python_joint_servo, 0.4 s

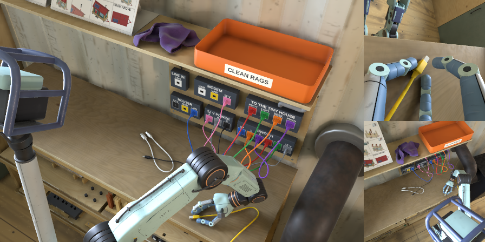R joints 28 55 85 -157 -91 75, 348 -102 20, -52 68 -52, 58 73 38, 28, tips 0 -22 146, 20 11 147, -17 13 146. Torso joints 283. Base. Camera -349 -456 1298, 61 37 -70, 52 -85 0
arm.servo_j([0.488, 0.959, 1.476, -2.740, -1.596, 1.304])
arm.gripper.move(0.028)
arm.move_thumb(0.000, -0.022, 0.146)
arm.move_index(0.020, 0.011, 0.147)
arm.move_middle(-0.017, 0.013, 0.146)
torso.move(0.283)
base.move(0.000, 0.000, 0.000)

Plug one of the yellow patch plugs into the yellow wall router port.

arm.servo_j([0.491, 0.955, 1.488, -2.743, -1.592, 1.303])
arm.gripper.move(0.008)
arm.move_thumb(0.000, -0.014, 0.145)
arm.move_index(0.011, 0.006, 0.145)
arm.move_middle(-0.011, 0.006, 0.145)
